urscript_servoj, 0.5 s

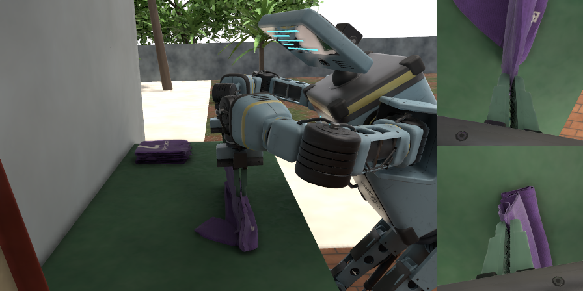R joints 133 49 -96 113 -80 91 -26, 465 -222 136, -2 -1 -100, -100 0 2, 3. L joints 130 49 -88 117 101 -96 -22, 443 210 158, -2 0 -100, -100 2 2, 4. Torso joints 361. Base. Camera 496 1131 539, 0 -96 -27, -100 1 -3
servoj([2.3135, 0.8547, -1.6741, 1.9785, -1.4015, 1.5845, -0.4522]) # right
rq_move(247) # right
servoj([2.2734, 0.8552, -1.5434, 2.0446, 1.7662, -1.6672, -0.3890]) # left
rq_move(246) # left
set_torso([0.361])
set_base([0.000, 0.000, 0.0000])

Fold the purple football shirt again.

servoj([2.2761, 0.8102, -1.6906, 1.8714, -1.4011, 1.5806, -0.5175]) # right
rq_move(255) # right
servoj([2.2481, 0.8053, -1.5861, 1.9228, 1.7567, -1.6499, -0.4667]) # left
rq_move(255) # left
